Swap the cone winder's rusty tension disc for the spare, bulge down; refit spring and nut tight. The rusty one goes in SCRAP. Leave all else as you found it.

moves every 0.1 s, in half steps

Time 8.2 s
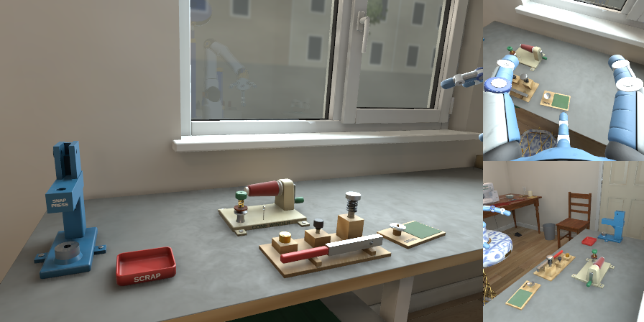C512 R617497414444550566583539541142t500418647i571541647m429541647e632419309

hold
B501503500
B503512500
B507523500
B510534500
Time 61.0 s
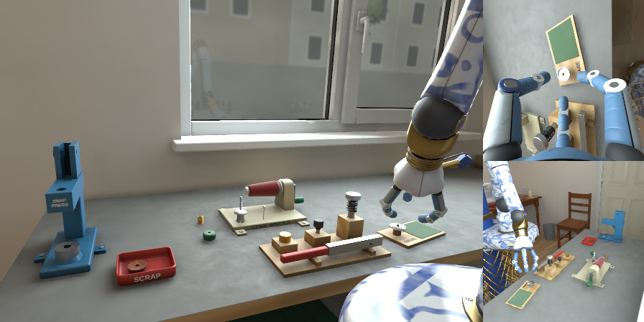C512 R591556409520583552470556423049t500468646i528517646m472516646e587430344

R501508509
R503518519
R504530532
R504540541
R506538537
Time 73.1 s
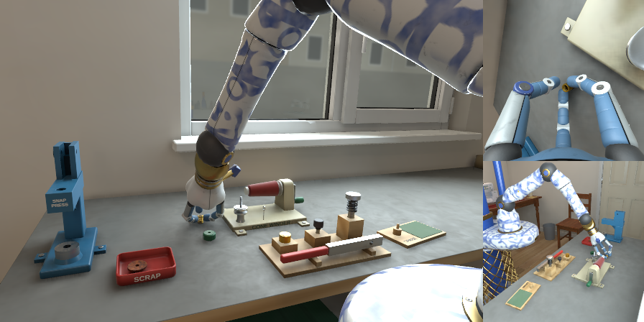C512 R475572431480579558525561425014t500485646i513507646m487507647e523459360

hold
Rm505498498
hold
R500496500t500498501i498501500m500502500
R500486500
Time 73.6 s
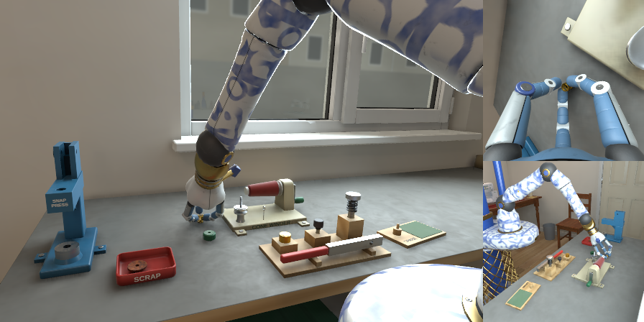C512 R475571431480579558525561425012t500487645i514506647m488506647e523458359

R500472500
R503458499m501502500
R505442498500502500500i497500499
R512422497500506500500m502501499
R527416492500510500500m502500499
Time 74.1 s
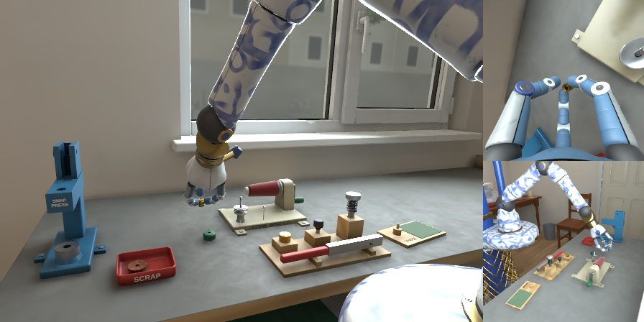C512 R476558431481579559523562425015t500486646i513508647m486509647e527449355

R546426483500510500500m503499499
R564448477500508500500i497499499
R579474473500508500500
R582498472498508499500i496499499m503499499e528468475
R570512473498508499500e521482487
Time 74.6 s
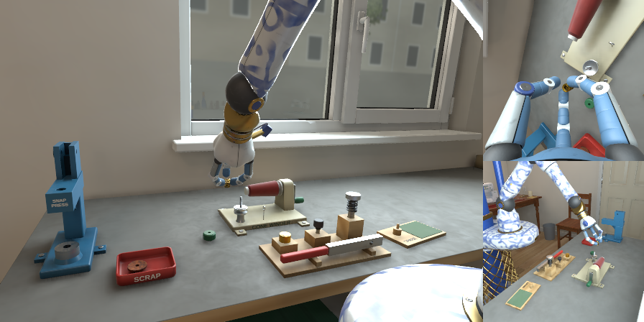C512 R494546424486579560517562423014t500486646i513508647m486508647e537436346

R552520481501506498500m504498498e512492498
R526522489i496499498
R510518498498502499500
R503510499
Rm505499498
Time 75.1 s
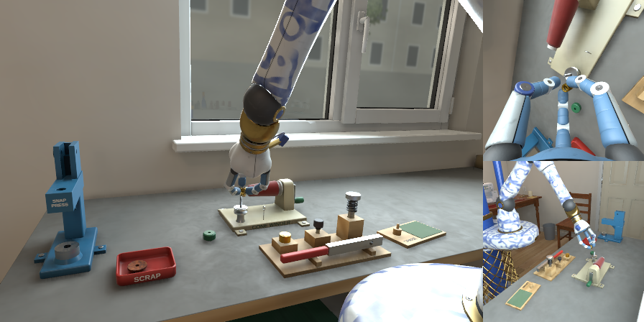C512 R501550422488579560515561423013t500486646i513507647m486507647e539436346

hold
hold
hold
Rm506499498
hold
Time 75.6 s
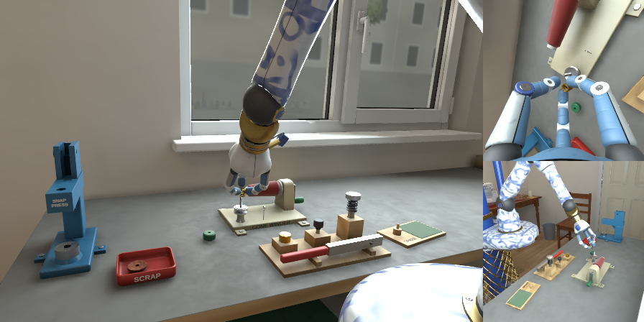C512 R501550422488579560515561423013t500486646i513507647m487507647e539436346

hold
R499500508i495500498
R499500517
R497500523
R496502524m506500499
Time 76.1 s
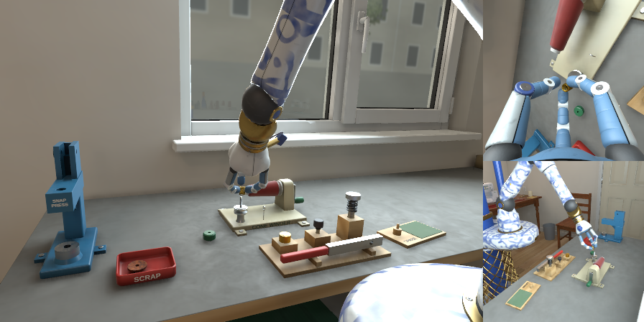C512 R500550426488579560515561422013t500486646i513507647m487507647e538437348

R496508520
R498516514
R499522506i494500498
R499524502
R500524500m506499497
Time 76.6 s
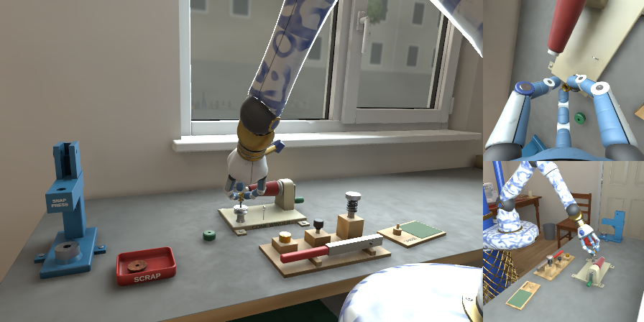C512 R500556428488579560515561422013t500486646i513507647m487507648e537441352

R500522500
R500516500
R501510498t500497500i496501497m503501497
R501504498t500493500i500503497m499504497
R500502500i501503497m498504497
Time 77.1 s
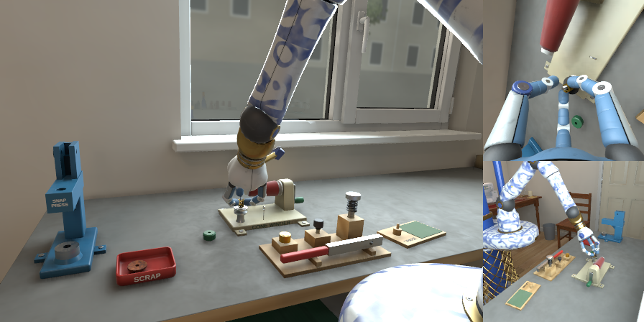C512 R500559428488579560515561423018t500482646i514509645m486509645e537443355

Ri502503498m497504498
Ri503503500m497503500
Ri503502501m497501501
Ri503500502m497499502
Ri502499502m498499502
hold
R500498500
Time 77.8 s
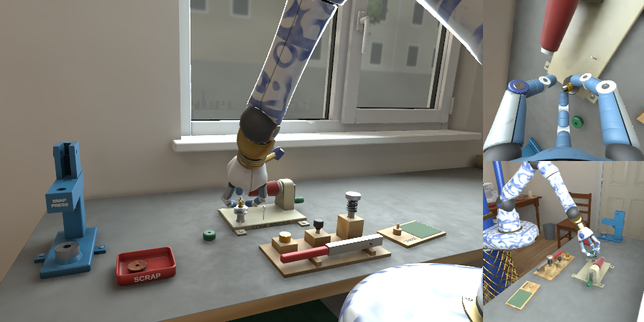C512 R500559428488579560515561423027t500479646i518511646m482511646e537443355

R500488500
R500476500t500497500i503502500m497501500
R499460497497498497500t500494500i505503500m495503500
R494448493493498495500
R480452485485496494500m497502500
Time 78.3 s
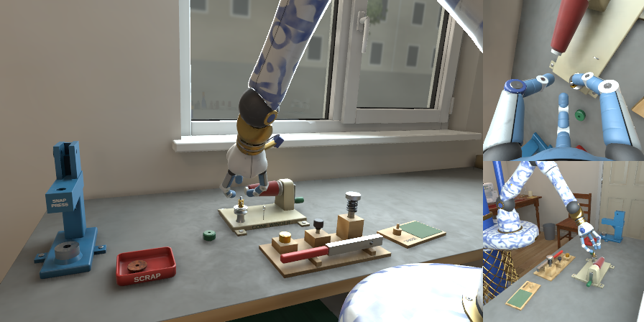C512 R499551427489580558517559421035t500474646i522513646m478513646e535438348

R472468475476492490500
R467480466470488489500
R454492450462484486500
R443506441456482486500
R449532447454482487500
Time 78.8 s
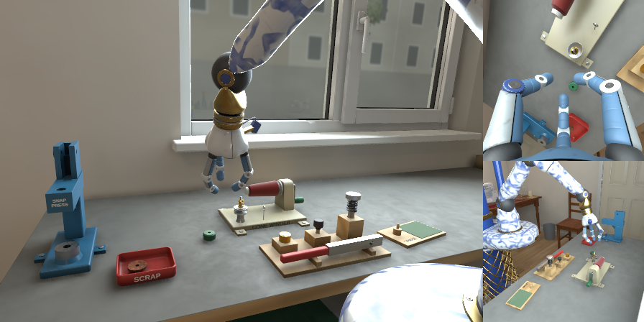C512 R488547415494595531533531411038t500473646i523514646m477514646e546441357

R463552460457482488500
R477560477463484491500
R489556491472488494500
R496542498484494497500
R502524501494498499500
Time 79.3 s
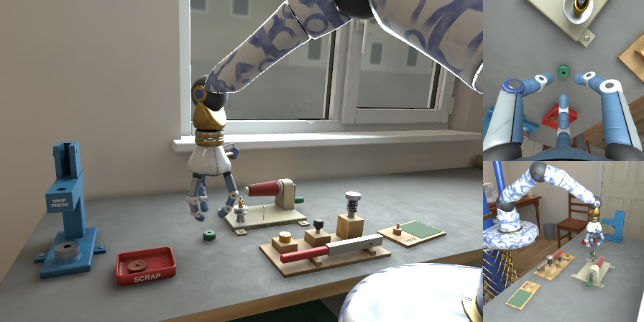C512 R482561409500600501545501411038t500473646i523514646m477514646e542458371

R502510501
R500502500500500500500
hold
R500500500
hold
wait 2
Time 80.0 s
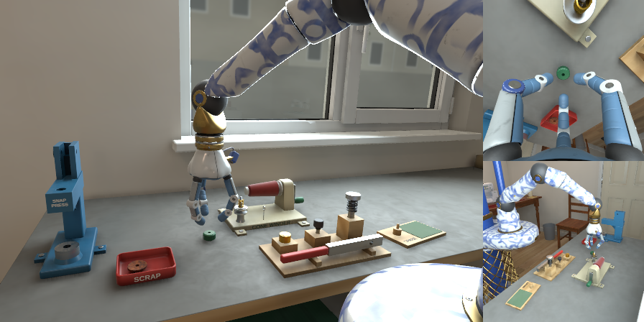C512 R482562409500600500545500411038t500473646i523514646m477514646e542459371

R500508500
R500518500
R499532502
R501540503
R502536501
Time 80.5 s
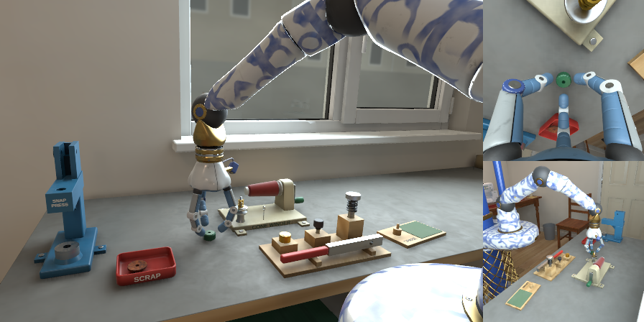C512 R482570409500600500545500411038t500473646i523514646m477514646e541463373

R500526500t500502500i498498500m502499500
R498518499t500508500i493496500m507496500
R500512500t500511500i490494500m510494500
R500506500t500502499i497498499m503498499
Rt500508497i489493495m511493495
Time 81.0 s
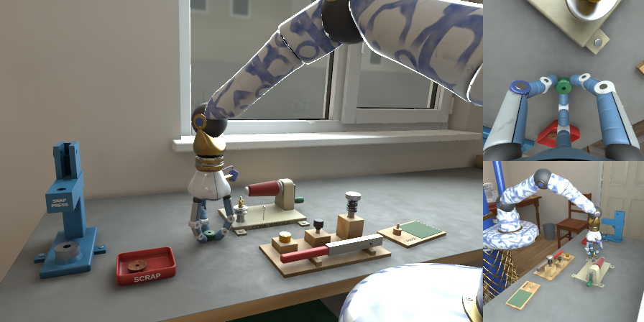C512 R482574409500600500545500411024t500480647i517510647m483510647e540465374

Rt500515492i480488488m519489488
Rt500521490i475486484m525486484
hold
hold
R502488501
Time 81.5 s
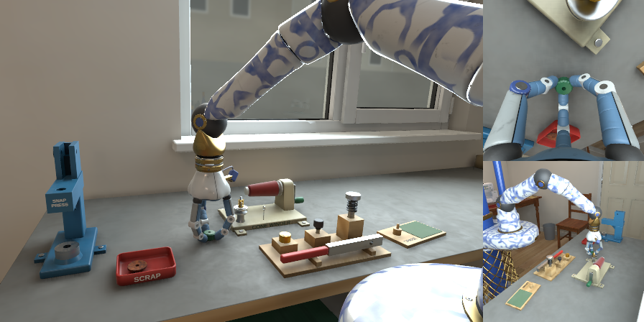C512 R482573409500600500545500411020t500482645i516509646m484509645e540466374

R502474501
R502456501
R503440503
R513422514500498500500
R528414527
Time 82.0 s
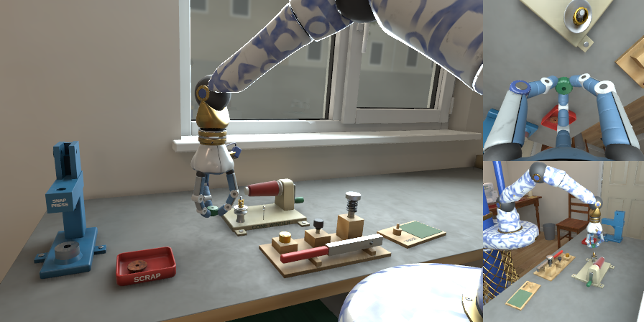C512 R485557411500600501546501411020t500482645i516509646m484509645e544458371

R544426545
R557448559
R555474559498498499500i476485484m523488486
R548492551
R534498536
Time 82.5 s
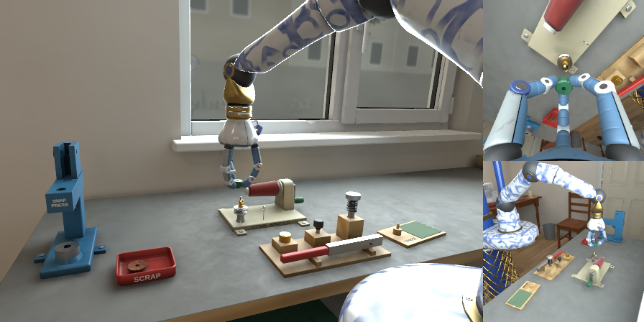C512 R498548426500600500547500412020t500482645i516509646m485509645e552456373

R521500522
R509500508
hold
hold
R500500500
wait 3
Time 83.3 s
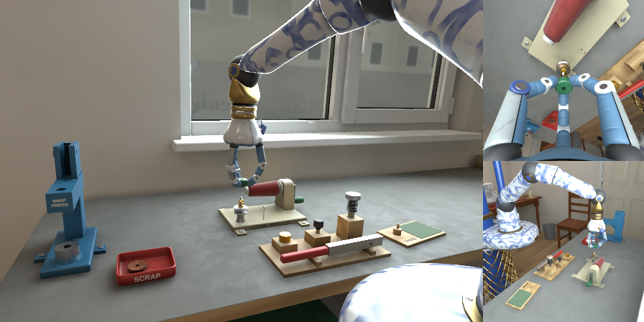C512 R500548428500600500547500412020t500482645i516509646m485509645e554457374

R498512499
R498526499
R500530500
R500526500
R500518500
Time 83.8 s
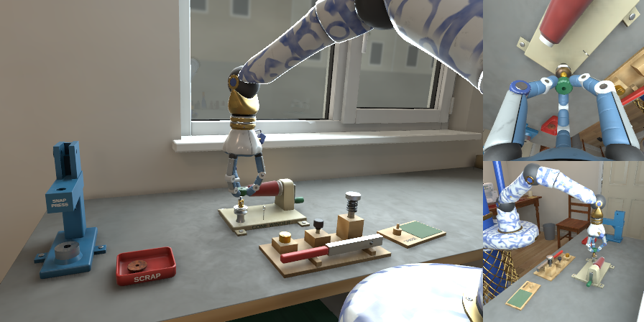C512 R499554427500600500547500412020t500482645i516509646m485509645e553460375

R499510502
R500506500m523489486
R500504500
hold
hold
R500504500500550500500
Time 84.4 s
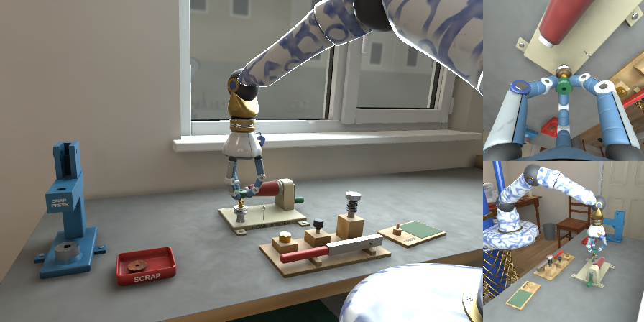C512 R499555428500600500547500412020t500482645i516509646m485509645e553461375

R500504500500598500500e486494492
R500504500500616500500
R500504500499618502500
R500502500500618500500
R500504500500618500500
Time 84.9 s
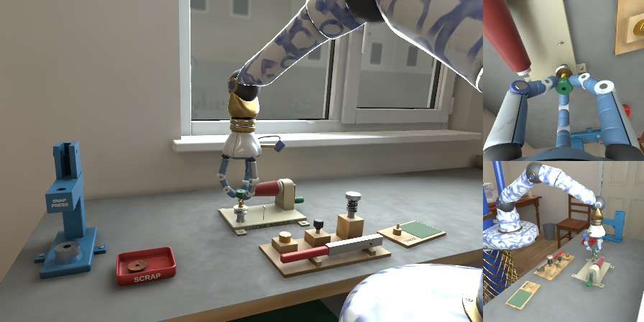C512 R499555428500600500448500414020t500482645i517509646m485509645e547458372

R500504500500618500500i474486483
R500502500499618502500
R500502500499618502500
R500504500500618500500
R500504500500618500500
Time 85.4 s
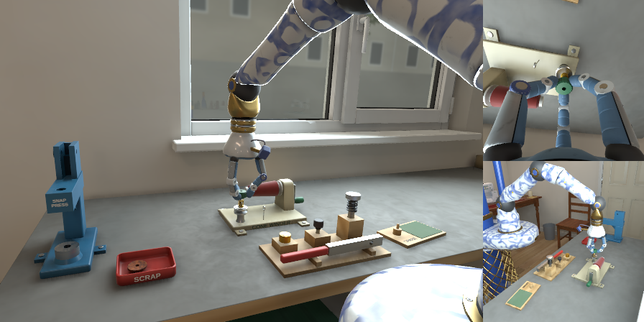C512 R500555428500600500400500509020t500482645i517509646m485509645e541456368

R500502500500618500500
R500502500500618500500
R500502500502618501500
R500502500502618501500
R500502500500618500500
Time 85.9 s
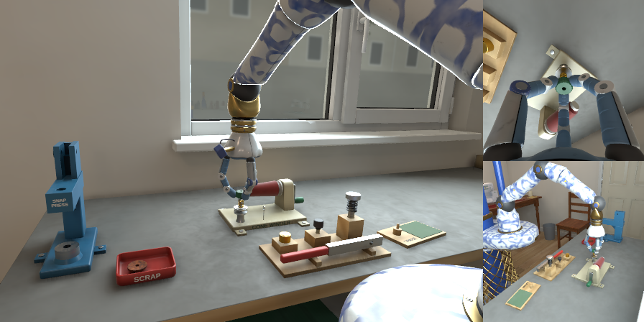C512 R500556428500600500464500593020t500482645i517509646m485509645e534455364

R500502500500618500500
R499502502502620501500
R499502502502618501500
R500502500502618501500
R500502500500618500500
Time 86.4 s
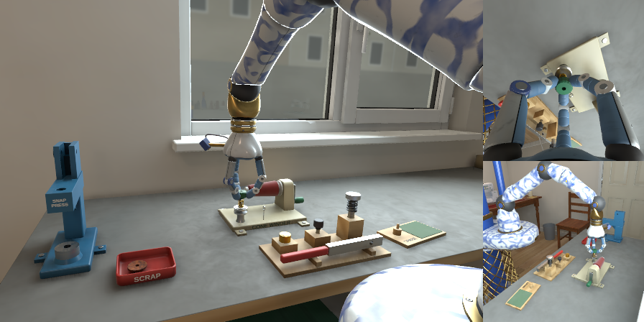C512 R500556427500600500569500573020t500482645i516509646m485509645e526456360

R499502502500618500500
R499502502500618500500
R500502500502618501500
R500502500502616501500
R500502500500616500500t501514493i480489488m517491491
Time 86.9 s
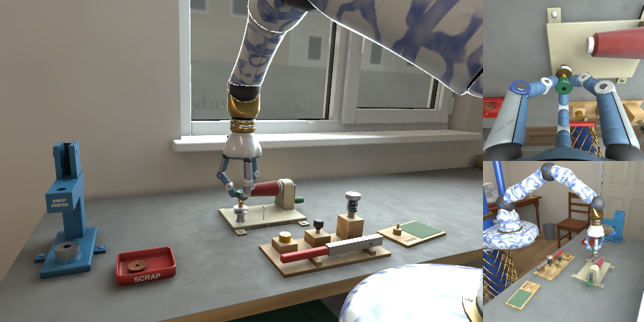C512 R500556427499600500595501470020t500482645i516509646m485509645e519459356

R499502502500618500500t500505498i493496497m506497498
R500502500500610500500t500499500i500501500m499500500
R500502500500566500500i501500500m499500500
R500504500500522500500t500498500i501501500m499501500
Rt500498500i501501500m498501500
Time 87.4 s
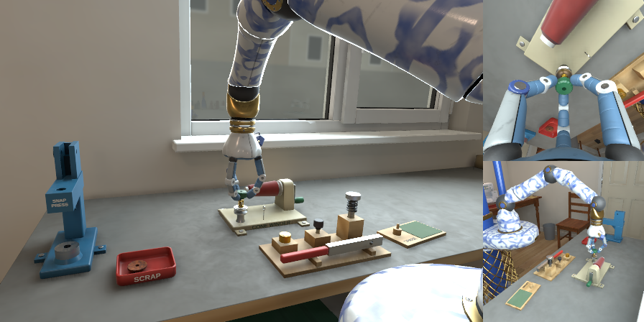C512 R499556428500600500549500413025t500480646i518510646m483510646e515462354

Rt500496500i503502500m497502500
hold
Rt500498500
R500498500498470499500t500499500m498501500
R500498500498422499500t500498500i501501500m498501500
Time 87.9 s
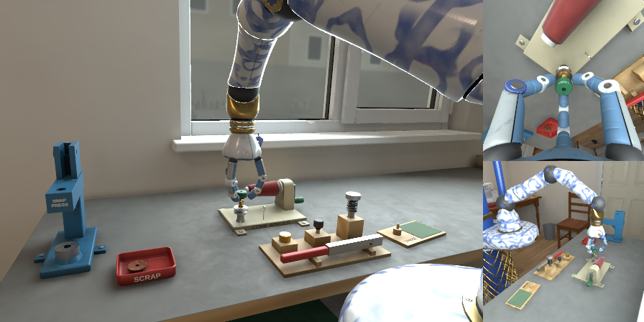C512 R499556428500600500557500418032t500476646i521512646m480512646e515462355

R500500500500392500500t500498501
R500500500500384500500
R500498500500382500500m499500501
R502498501500382500500i501500500
R502498501500384500500
